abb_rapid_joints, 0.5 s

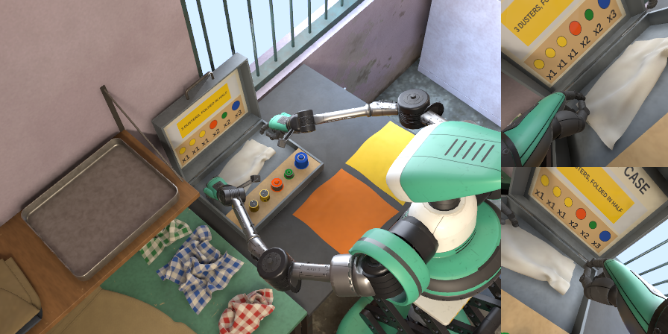R joints 84 18 -89 64 -136 53 -124, 694 -48 80, 9 -1 -100, 99 8 9, 0, tips 32 78 94, 28 110 122, 6 40 64, -10 38 59, -22 37 54. L joints 69 33 -74 57 51 -35 26, 710 220 8, 12 -1 -99, -98 15 -12, 0, tips 33 -78 94, 30 -111 121, 6 -40 64, -10 -37 58, -22 -37 54. Torso joints 219. Base. Camera -218 755 1751, 45 -33 -83, -70 -71 -10
T_ROB_R: MoveAbsJ [84.1,18.1,-88.8,64.0,-136.1,53.1,-123.5], vmax, fine, tool0;
T_ROB_R: g_MoveTo 0.0;
T_ROB_R: Set_thumb [32.3,78.3,94.3];
T_ROB_R: Set_index [28.3,109.5,121.7];
T_ROB_R: Set_middle [5.6,40.0,64.2];
T_ROB_R: Set_ring [-9.9,38.0,58.7];
T_ROB_R: Set_little [-21.8,37.4,54.5];
T_ROB_L: MoveAbsJ [69.5,32.7,-73.7,57.3,51.2,-35.4,25.9], vmax, fine, tool0;
T_ROB_L: g_MoveTo 0.0;
T_ROB_L: Set_thumb [33.1,-78.1,94.3];
T_ROB_L: Set_index [29.8,-110.9,121.0];
T_ROB_L: Set_middle [5.5,-40.1,64.3];
T_ROB_L: Set_ring [-10.2,-37.4,58.2];
T_ROB_L: Set_little [-22.4,-37.1,54.1];
Set_torso [219.1];
Set_base [0.0,0.0,0.0];

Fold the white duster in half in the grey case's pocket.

T_ROB_R: MoveAbsJ [84.1,17.8,-88.8,63.5,-136.0,53.1,-123.7], vmax, fine, tool0;
T_ROB_R: Set_thumb [32.3,78.4,94.4];
T_ROB_R: Set_index [28.3,109.4,121.7];
T_ROB_R: Set_middle [5.6,40.0,64.1];
T_ROB_R: Set_ring [-10.0,38.1,58.7];
T_ROB_R: Set_little [-21.8,37.0,55.4];
T_ROB_L: MoveAbsJ [69.2,33.4,-73.7,56.7,52.4,-36.2,24.7], vmax, fine, tool0;
T_ROB_L: Set_thumb [33.1,-78.0,94.3];
T_ROB_L: Set_index [24.7,-98.7,125.0];
T_ROB_L: Set_middle [5.5,-40.1,64.2];
T_ROB_L: Set_ring [-10.3,-37.5,58.1];
T_ROB_L: Set_little [-22.2,-37.1,54.0];
